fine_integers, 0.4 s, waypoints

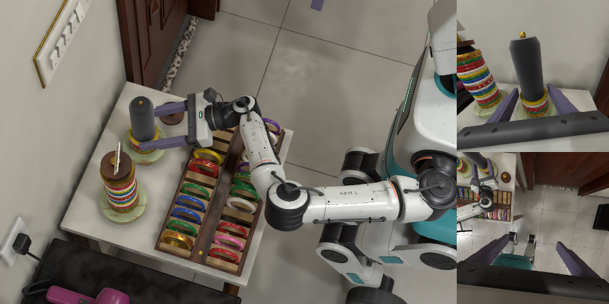R 408 -109 397, 0 0 -100, 0 -100 0, 128. L 714 229 83, 87 35 -34, 38 -93 0, 77. Base. Camera 337 941 1531, 10 -45 -89, -94 -33 6
40790,-10876,39743,-31407,6,-19,12800,71415,22907,8299,-23603,-4602,-16589,7710,0,0,0

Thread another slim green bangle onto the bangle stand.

40807,-10867,39727,-31410,5,-13,12800,70461,22493,8525,-23962,-5056,-16176,8696,-54,0,2
